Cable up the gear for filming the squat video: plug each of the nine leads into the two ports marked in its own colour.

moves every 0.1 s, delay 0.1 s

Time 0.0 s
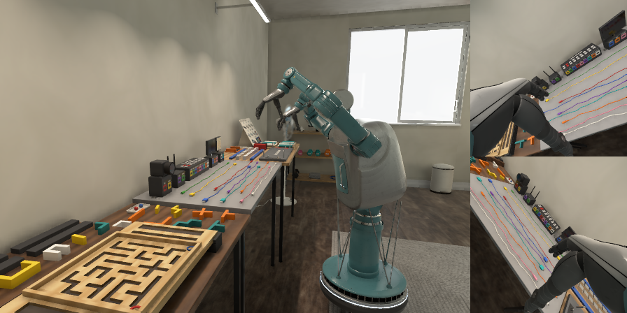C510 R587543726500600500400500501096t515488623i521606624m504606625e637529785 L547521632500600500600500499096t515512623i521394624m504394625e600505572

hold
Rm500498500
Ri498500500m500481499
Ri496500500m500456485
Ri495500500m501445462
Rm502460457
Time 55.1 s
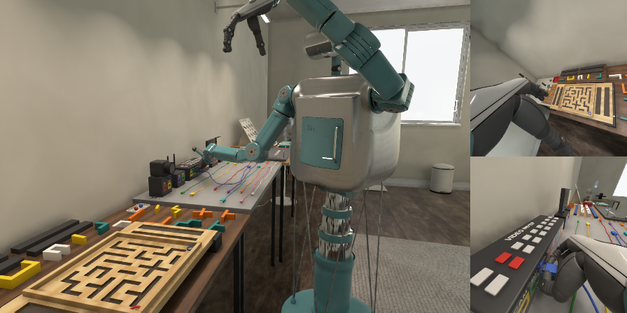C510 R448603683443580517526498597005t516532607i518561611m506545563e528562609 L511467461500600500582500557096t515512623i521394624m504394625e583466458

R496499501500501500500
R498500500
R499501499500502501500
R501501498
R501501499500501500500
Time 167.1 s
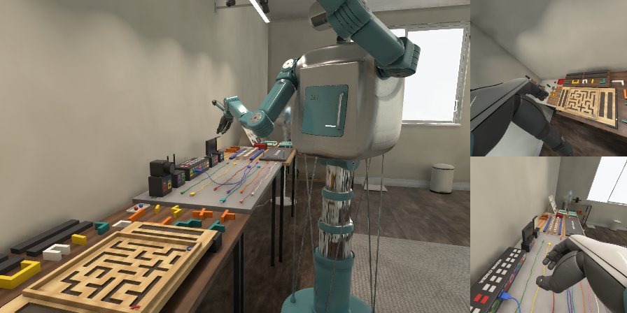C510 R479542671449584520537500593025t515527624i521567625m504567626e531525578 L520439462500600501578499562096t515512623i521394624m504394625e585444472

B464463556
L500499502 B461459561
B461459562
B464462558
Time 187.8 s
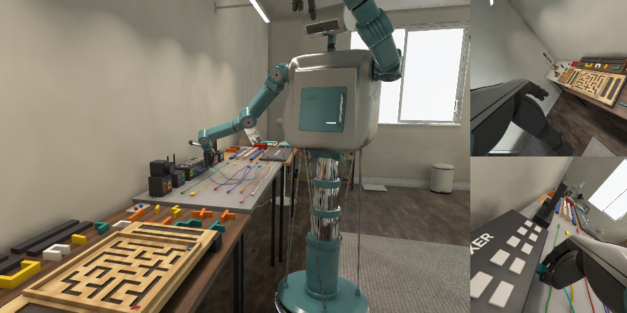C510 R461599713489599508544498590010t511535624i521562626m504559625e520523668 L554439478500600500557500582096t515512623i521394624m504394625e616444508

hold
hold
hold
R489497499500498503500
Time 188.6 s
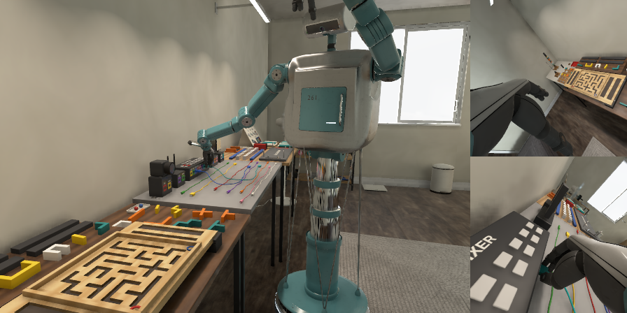C510 R460599713489599509544497590010t511535624i521562626m504560626e518523668 L554439478500600500557500582096t515512623i521394624m504394625e616444508

R499500500t505509497i500492496m501497498
R502500500t504496500i500501499m500505500
R503499501t503492500i500505499m500507500
Rt503492501i500505500m500508501
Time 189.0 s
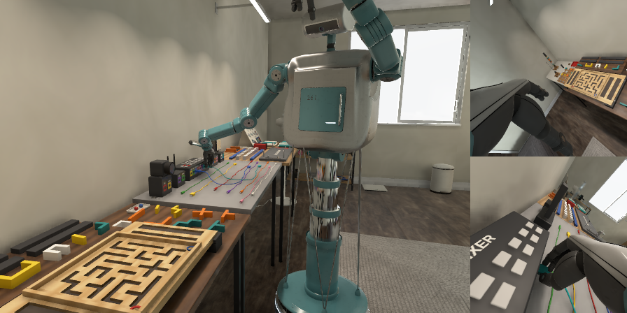C510 R461598713487599509542498591018t514531624i521564625m504563625e522524669 L553439478500600500557500582096t515512623i521394624m504394625e616444508

R502500500t502493500
R502500499t501498500i500501500m500501500
R502498499
R503495499
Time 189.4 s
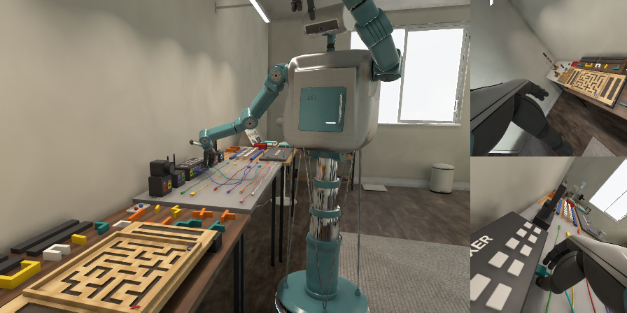C510 R462598713487599508542498591026t516526624i521567625m504567625e523525670 L554439478500600500557500582096t515512623i521394624m504394625e615444508

R505492499e510501509
R509487498t499501500
R515483496500500501500
R521478494501500504500
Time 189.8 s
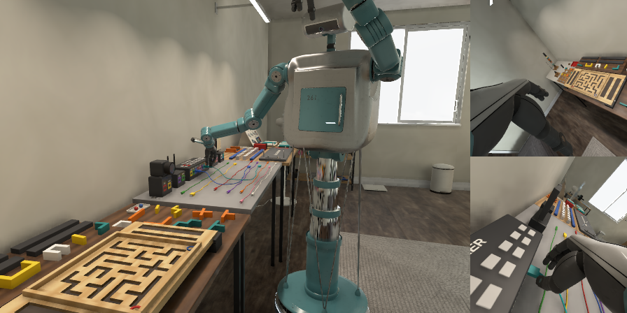C510 R465593712486599509542498591025t515527624i521567625m504567625e531526674 L553439478500600500557500582096t515512623i521394624m504394625e615444508

R526474492502500506500
R532472491504500509500
R536472490505500512500
R538474490506500515500
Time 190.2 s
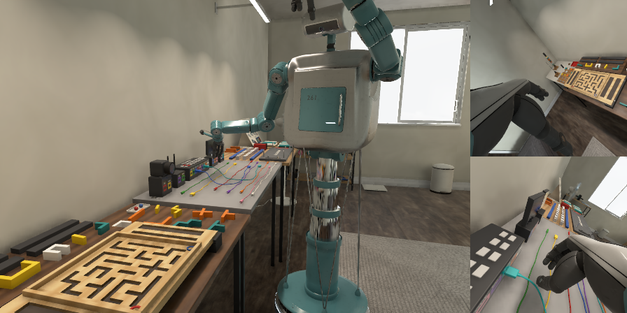C510 R480579708470594515542499591025t515527624i521567625m504567625e552530678 L554439478500600500557500582096t515512623i521394624m504394625e615444508

R537476490506500515500e558500500
R533480490506500514500e550497498
R528485492505500512500
R519490494503500508500
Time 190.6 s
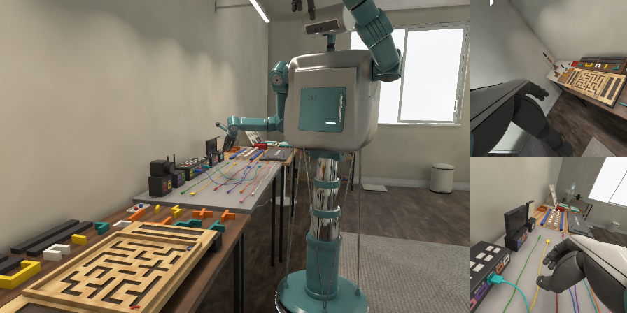C510 R491572705454586522542500591025t515527624i521567625m504567625e574529677 L554439478500600500557500582096t515512623i521394624m504394625e615444508

R512493496502500505500
hold
R502500500
hold
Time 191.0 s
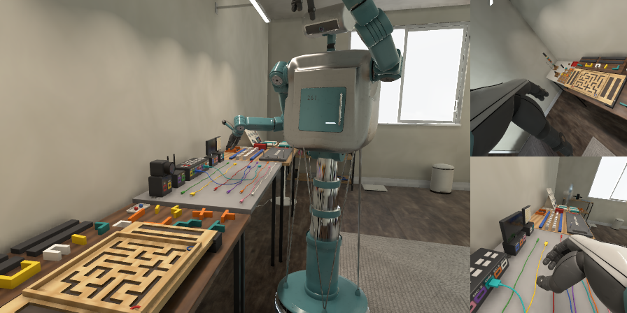C510 R494570704451584523542500591025t515527624i521567625m504567625e579529676 L554439478500600500557500582096t515512623i521394624m504394625e615444508

R500500500
hold
Rt500496501i500506502m500496498
Rt500484503i498519503m501484486
Rt500471501i496530500m501479469
Rt501468498i495530497m502482460
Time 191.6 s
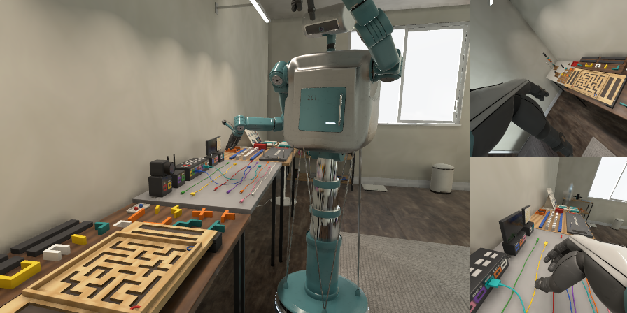C510 R494570704451584523542500591049t515506627i518591627m505547601e579529676 L554439478500600500557500582096t515512623i521394624m504394625e615444508

Rt501476496i496520496m501492469
Rm501500482
Rm500500492
Rm500500496
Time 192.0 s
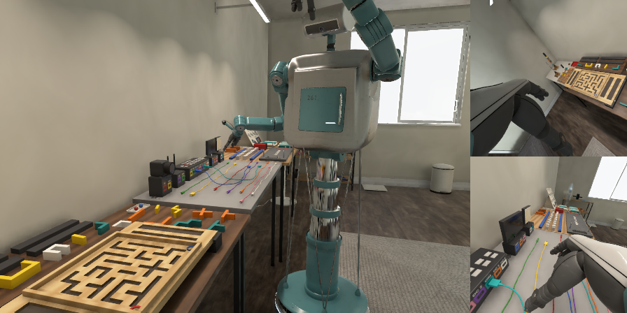C510 R494570704451584523542500591071t516488623i515605624m506544577e579529676 L554439478500600500557500582096t515512623i521394624m504394625e615444508

Rt500507501i500497501
R501502497500498500500t500513501i500492501
R503503492500496500500t500515500i500488501
R505506485500491501500t500512495i500490500e514494501
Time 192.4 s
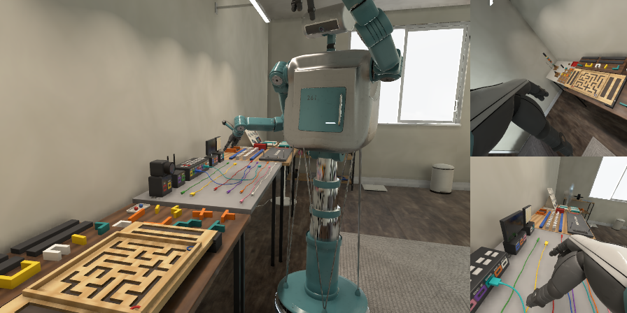C510 R495570703450584522540500592055t516500624i515596627m506543575e581529676 L554439478500600500557500582096t515512623i521394624m504394625e615444508

R505508479500487501500t500512489i500494498e517488508
R507510475500484501500t500512484i500492490e517480516
R508511472500481501500t500510487i500488482e514476520
R509512470500480501500t501511492i501490484e515480514
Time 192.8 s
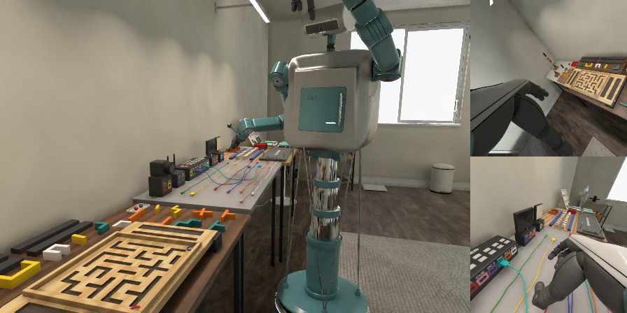C510 R497574692445583510518500598032t516516609i515581616m506543575e587521681 L554439478500600500557500582096t515512623i521394624m504394625e615444508

R509512469500481501500t501510497i501491491e514485508
R509512469499481501500t500505499i501490498e508483512
R508512470499480501500t500501500i501495500e504483514
R508512470499480501500i501495500e504487509
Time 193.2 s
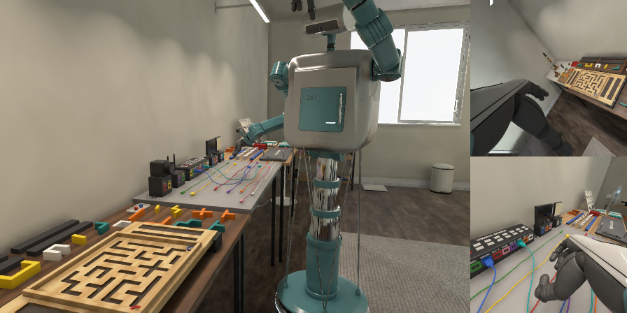C510 R501580677443582492485500599018t517523606i517570608m506543575e591515686 L554439478500600500557500582096t515512623i521394624m504394625e615444508

R509512470499481501500e505491505
R509511470500481501500t500502500e505493503
R508511470500480501500t500501500e503495503
R508512470499480501500t500503499i500496499m500500498e501496503
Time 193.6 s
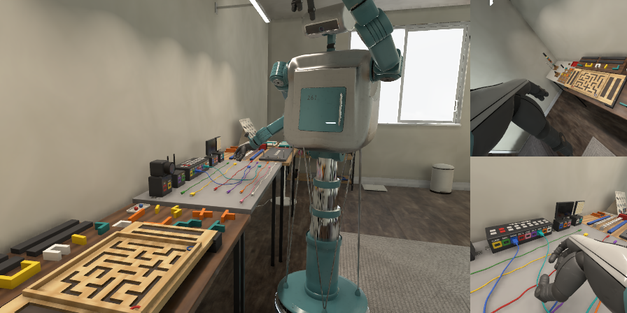C510 R504584665446581478461499592016t517524606i518568608m506543575e593512687 L554439478500600500557500582096t515512623i521394624m504394625e616444508

R508512470499480501500t501501500i500499500m500500499e499497503
R508511470499481501500t500503499i500497499e497498503
R508511470499481501500t500501501i499501501e495500503
R508512470499481501500i500501500e494501503
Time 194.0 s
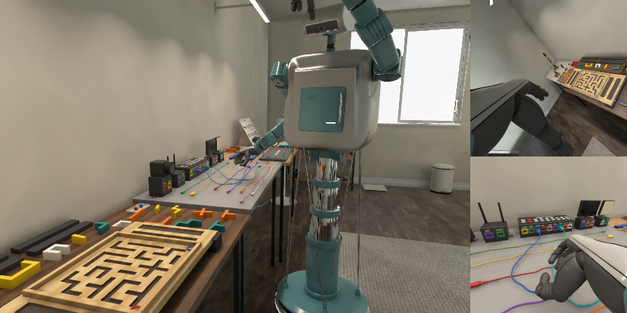C510 R508590649455580461434500575012t517527606i517566608m506543574e592511688 L554439478500600500557500582096t515512623i521394624m504394625e615444508

R507512470499480501500
R507512470499480501500i500501500
R508512469499481501500
R508512469499481500500
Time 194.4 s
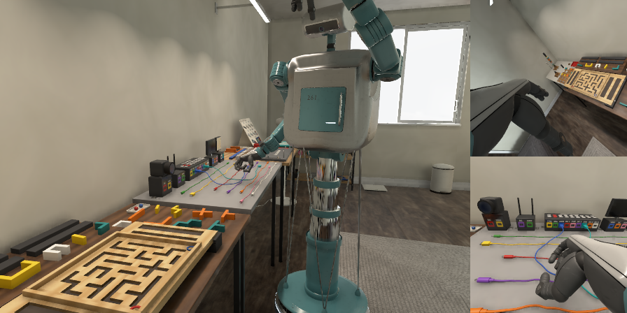C510 R512595636467579448416499553013t517527607i517567608m506543574e589513688 L554439478500600500557500582096t515512623i521394624m504394625e616444508

R508513470499481500500e484507502
R506512474499482500500
R505511478499485500500
R504508483499489500500
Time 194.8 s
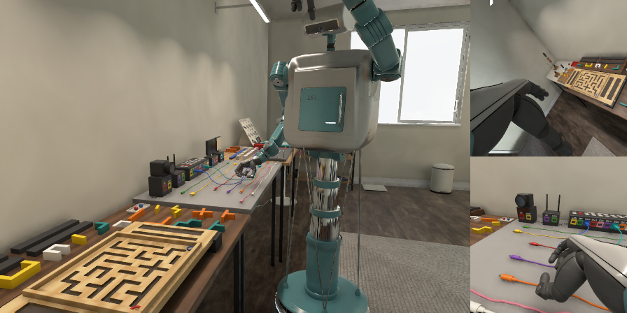C510 R515600625480578441405500532013t517527607i517567608m506543574e583517688 L553439478500600500557500582096t515512623i521394624m504394625e616444508

R503505489499493500500
hold
hold
R500500500
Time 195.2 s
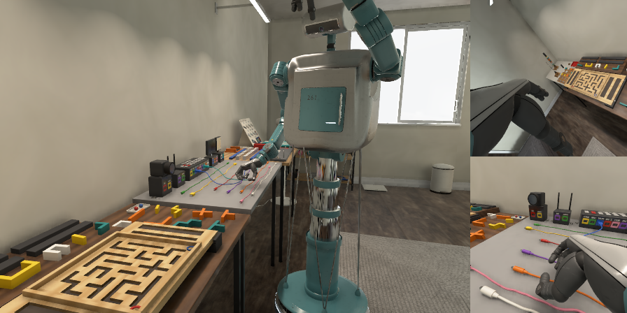C510 R516601623483578440404500528013t517527607i517567608m506543574e582518688 L554439478500600500557500582096t515512623i521394624m504394625e615444508

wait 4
R499501497
R498503493
R496507486500499500500
R494510481
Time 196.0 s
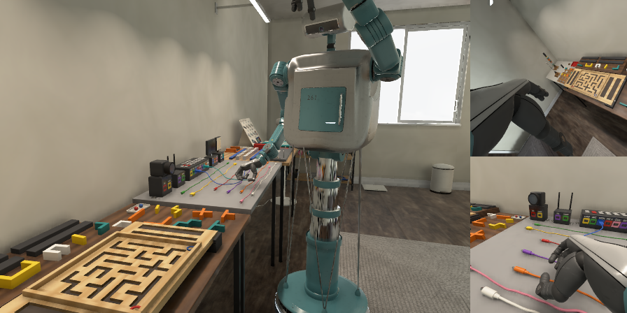C510 R515602621483578440404500528013t517527607i517567608m506543574e580520686 L554439478500600500557500582096t515512623i521394624m504394625e616444508

R492512477500499500500
R492512476e486517486
R493512478
R494512483501499500500
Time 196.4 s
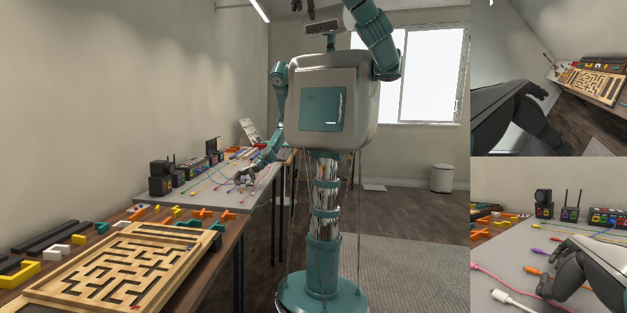C510 R512608610483578439404500526013t517527607i517567608m506543574e575527680 L554439478500600500557500582096t515512623i521394624m504394625e616444508

R497511488
R498509493
R499506496
R499504498
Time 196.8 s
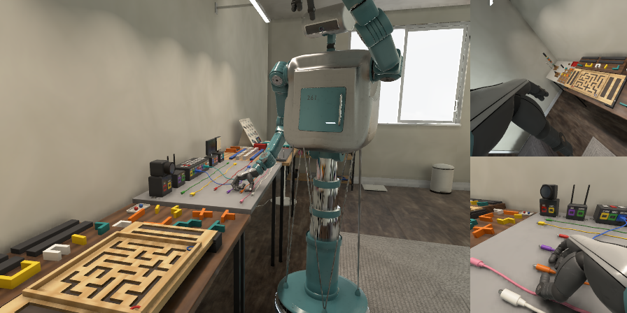C510 R511611606484578440403500526013t517527607i517567608m506543574e574530676 L554439478500600500557500582096t515512623i521394624m504394625e615444508

Rt500500499
hold
hold
hold
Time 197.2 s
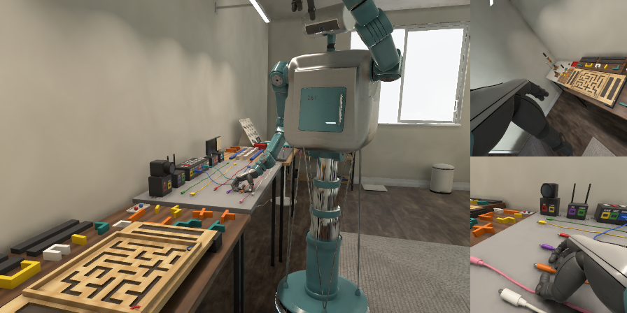C510 R511612606484578440403500525013t517527606i517567607m506543574e574531676 L554439478500600500557500582096t515512623i521394624m504394625e615444508

Rt500505500i500495500
hold
hold
Ri501495500
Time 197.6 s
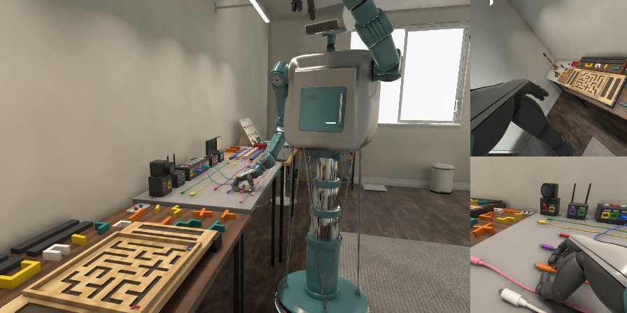C510 R511612606484578439403500525009t518529606i518563607m506543574e574531676 L554439478500600500557500582096t515512623i521394624m504394625e616444508

hold
Rt500503500i501495500
Rt499504500i500495500
Rt499504500i500495500
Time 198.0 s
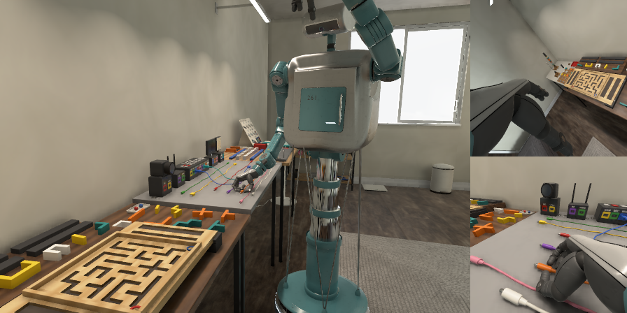C510 R511612606484578440403500525005t519531607i519558608m506543574e574531675 L554439478500600500557500582096t515512623i521394624m504394625e616444508

Rt499504500i500495500
Rt500504498i501497498
Rt500513493i502489493m500500498
Rt502520488i504482488m500500497
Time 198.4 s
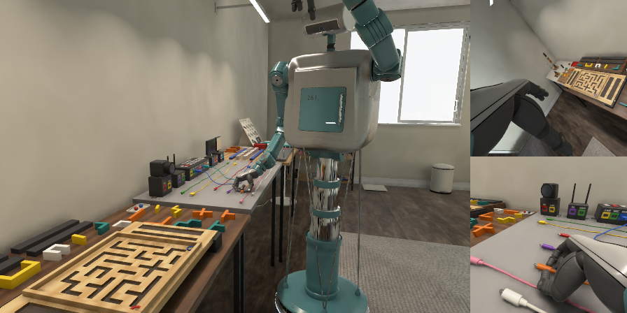C510 R511612606484578440403500525001t519533606i521555608m506543573e574531675 L554439478500600500557500582096t515512623i521394624m504394625e615444508

R500500501t502522487i503481486m500500497
R500499501i501480485m500500497
R500496501m500500497
R500491501i504481486m500500497
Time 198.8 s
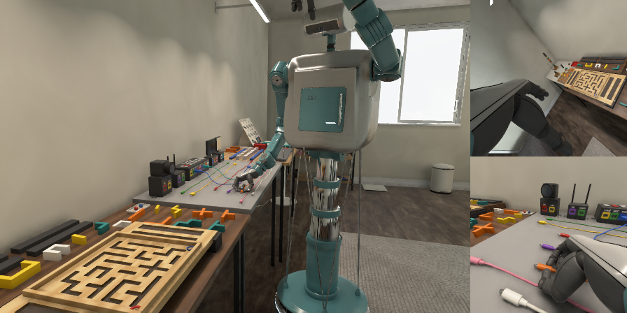C510 R511611606484578440403500526000t518534606i519555608m506543570e574530676 L554439478500600500557500582096t515512623i521394624m504394625e615444508

R500487500t502517491i504484490m500500497
R500484500t501512493i502487492m500500497
R500485500t501510495i502489494m500500497
R500489500i502489493m500500497
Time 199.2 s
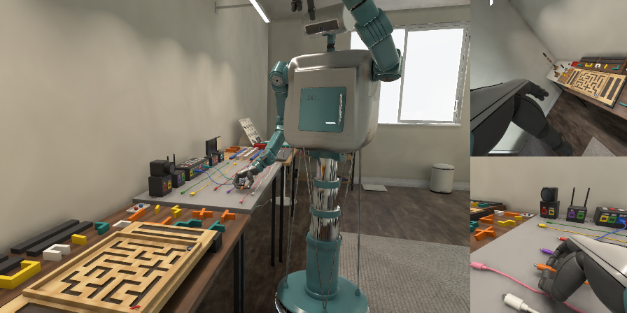C510 R511605606484578440403500526000t518534607i521555609m506543565e574528680 L554439478500600500557500582096t515512623i521394624m504394625e615444508

R500493500m500501498
hold
hold
hold
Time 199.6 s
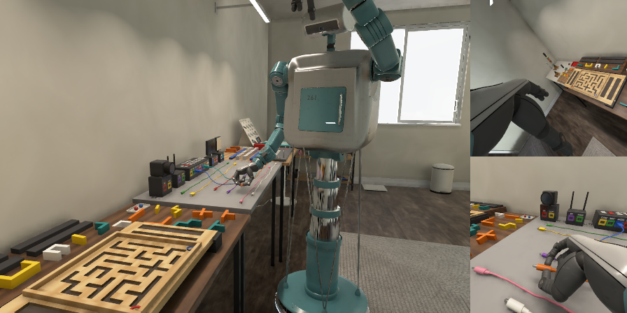C510 R511603606484578440403500526000t518534607i522555609m506544563e573527681 L554439478500600500557500582096t515512623i521394624m504394625e615444508

R499497503498502500500
R498494507497504500500e504496503
R497489512496507501500e503493508
R495485517494510501500e504490510
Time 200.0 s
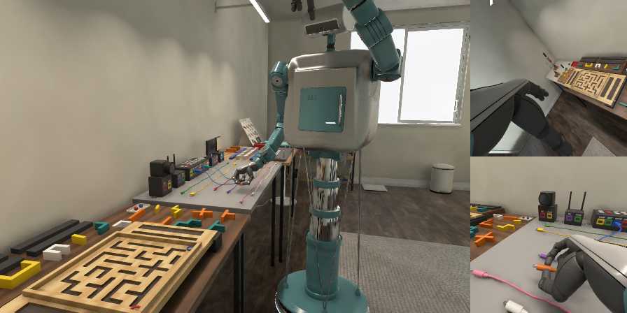C510 R510601608481576438404500529000t518534607i522555609m506544563e575525682 L554439478500600500557500582096t515512623i521394624m504394625e616444508

R493481523492513501500t502511494m500501499e513489509
R492479526491516502500e521489505
R492480527491517502500t503512493i500488492e524490501
R491482527492517502500
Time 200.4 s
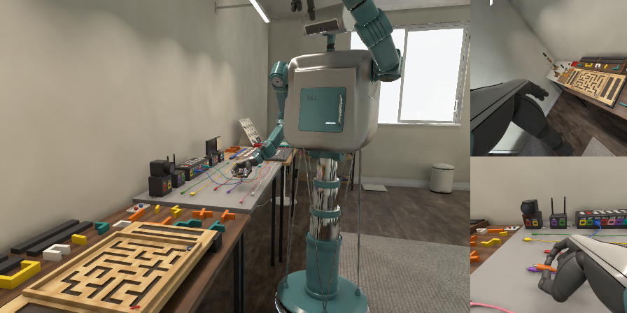C510 R507593618467568435412503548001t518534607i521555609m506545562e582521685 L554439478500600500557500582096t515512623i521394624m504394625e615444508

R491486528494518502500t502511494i501489493
R491488529494518502500
R491489529494518502500
R491490529495518502500e513498493
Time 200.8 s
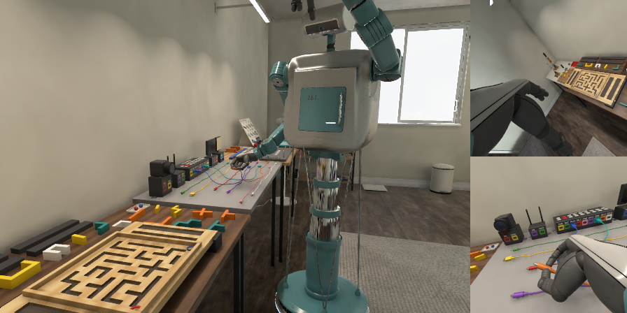C510 R502586630449561440427507568001t519534606i519555609m506545562e590518682 L554439478500600500557500582096t515512623i521394624m504394625e615444508

R492490529496519502500e508499496
R491491529496519502500e503500499
R490493530496518501500e498501501
R490496531497518500500e497502499
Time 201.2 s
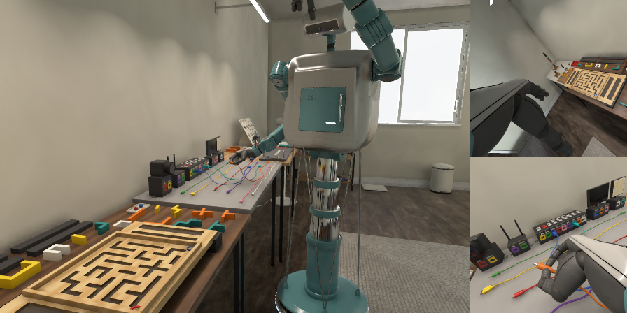C510 R497582645431555454451511587001t519534606i519555609m506545562e592518682 L554439478500600500557500582096t515512623i521394624m504394625e615444508

R489499531499518498500e497504497
R489501532499518497500e495506496
R489503533499518496500
R489503533498518496500
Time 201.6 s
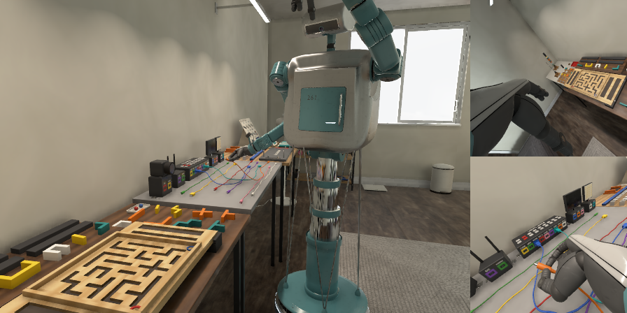C510 R493582658423557470473514595001t519534606i519555609m506545562e590520681 L554439478500600500557500582096t515512623i521394624m504394625e615444508

R489503533498518496500e494510493
R489503533498518496500
R489503534498517496500
R488503534498517496500
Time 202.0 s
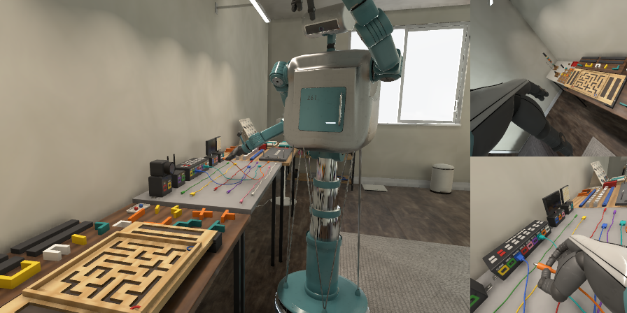C510 R488583673421561488499518598001t519534606i519555609m506545562e586524679 L554439478500600500557500582096t515512623i521394624m504394625e616444508

R488505535497516495500e480506503
R487508537496514493500t501512494i502488493e476503508
R487512540495511490500e473500512
R486515542494509489500e470497514
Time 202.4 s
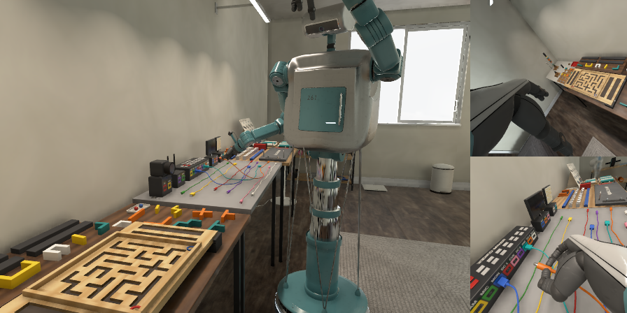C510 R483587689426567502522522595001t519534607i521555609m506545562e577526681 L554439478500600500557500582096t515512623i521394624m504394625e615444508

R486516544493508488500t501514492i500486490
R485517544493507488500t502516490i500484488e468500506
R485518541493506488500t503518489i501482487e467501503
R485518536493505490500t503520488i503481486
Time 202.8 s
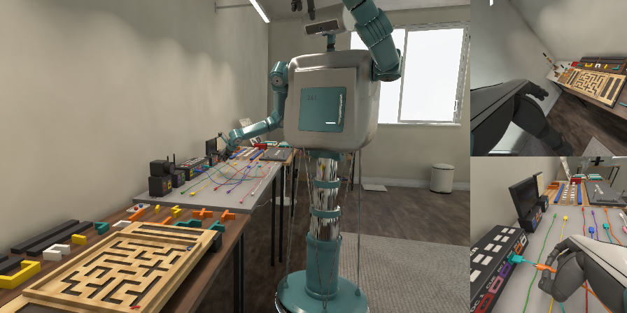C510 R478594707439579502537527589001t518534607i519555609m506545562e563525685 L554439478500600500557500582096t515512623i521394624m504394625e615444508

R485515530494504492500t504522486i505479484
R485513522496503495500t503522486
R487511513499502497500
R489509507500501499500
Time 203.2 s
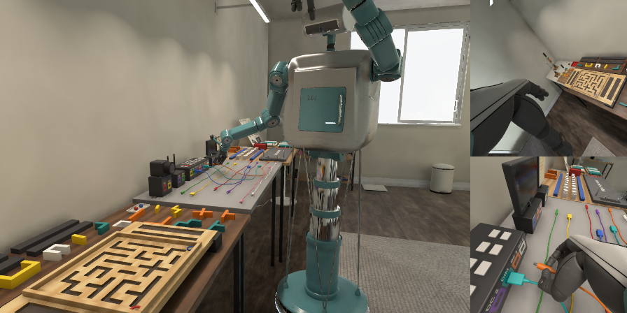C510 R471601719447585498544530585001t518535607i519555609m506545562e550524685 L554439478500600500557500582096t515512623i521394624m504394625e615444508

R492506503t503521487i505481485
R495504501t502517490i503484489m500500499
R498502501t502513493i503488492
Rt501511494i502489493
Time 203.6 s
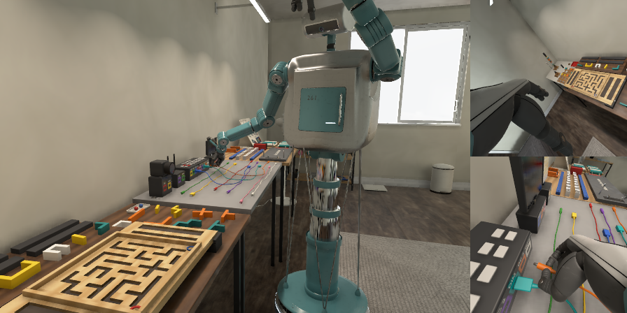C510 R468604720447585498545529585001t518534607i519555609m506545562e546524684 L554439478500600500557500582096t515512623i521394624m504394625e615444508

R500500500
Rm500500501
hold
hold
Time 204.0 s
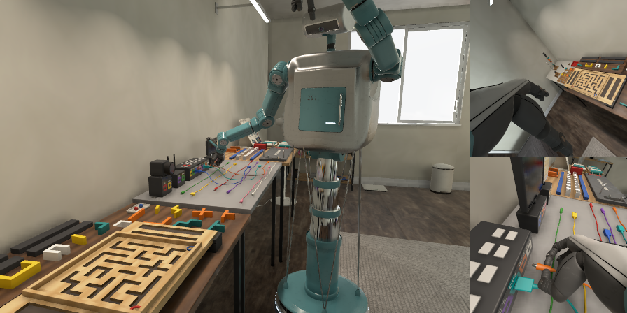C510 R468604720447585499545529585001t518534607i523555609m506545562e546524684 L554439478500600500557500582096t515512623i521394624m504394625e615444508

hold
hold
hold
Rt503512494i498489492
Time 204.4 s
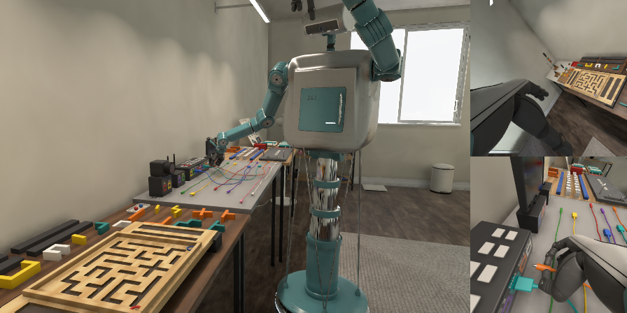C510 R468604720447585499545529585001t517534607i523555609m506545562e546524684 L554439478500600500557500582096t515512623i521394624m504394625e615444508

R499500501
R496500501499499500500
R493500502499498500500t503511494i501490494
R492500502499498500500
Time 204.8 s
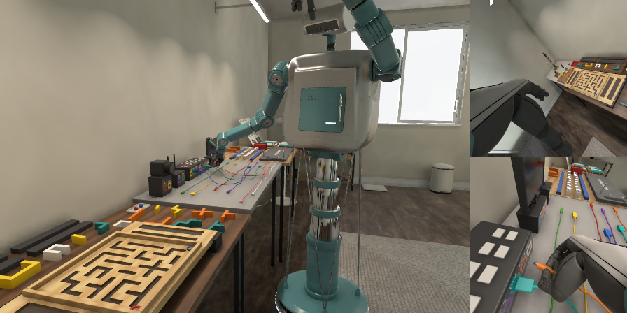C510 R467604720447585497544530585001t519534607i519555609m506545562e544524684 L554439478500600500557500582096t515512623i521394624m504394625e615444508

R493500502
R494500502
R494499501501501500500
R496497501502503499500
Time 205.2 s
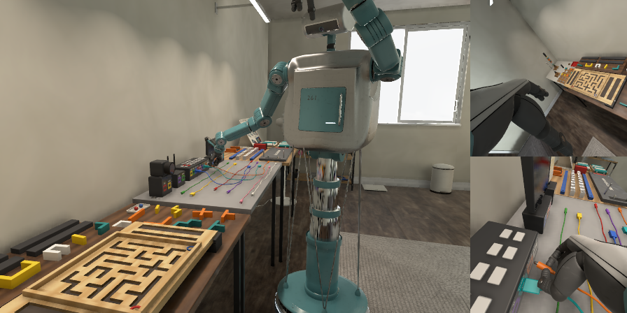C510 R464603721447585497543530585001t519534607i519555609m506545562e541524683 L554439478500600500557500582096t515512623i521394624m504394625e615444508

R497497501502503499500
R496498500t501512494i502489493
R496499500t502514492i503487491
Rt502516491i502484489
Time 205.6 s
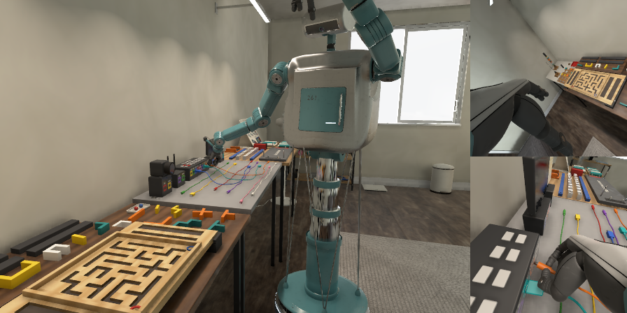C510 R464603721448586500546528584001t519535607i521555609m506545562e540524683 L554439478500600500557500582096t515512623i521394624m504394625e615444508

Rt503518489i502482486
Rt503520488i504481486
Rt503522486i504480485
Ri505480485
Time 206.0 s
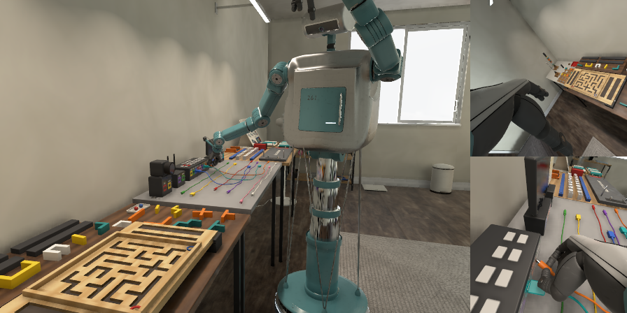C510 R463603721448585500546528584000t519535606i519555608m506545562e540524683 L554439478500600500557500582096t515512623i521394624m504394625e615444508

hold
hold
hold
hold
R500500500499498498500
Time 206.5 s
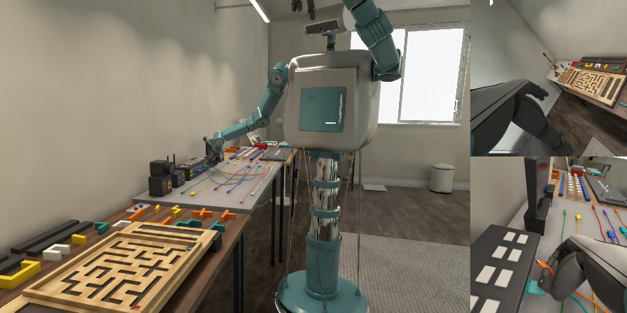C510 R463603721448585500546528584000t520535606i519555608m506545562e540524683 L554439478500600500557500582096t515512623i521394624m504394625e615444508

R500500500498496496500
R502499500497492494500
R503499500496489491500t502519488i505482487
R504500500495487489500i504482487
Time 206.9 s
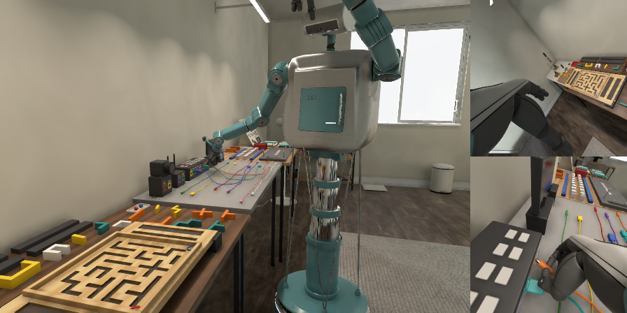C510 R464603721456589491539528588000t520535607i519555609m506545562e538521685 L554439478500600500557500582096t515512623i521394624m504394625e615444508

R505500500495486488500t501515491i503485490m500500499
R505500500495486488500t500511494i502489493
R504500500496487489500t500510495i502490494
R503500499497490492500i501489493
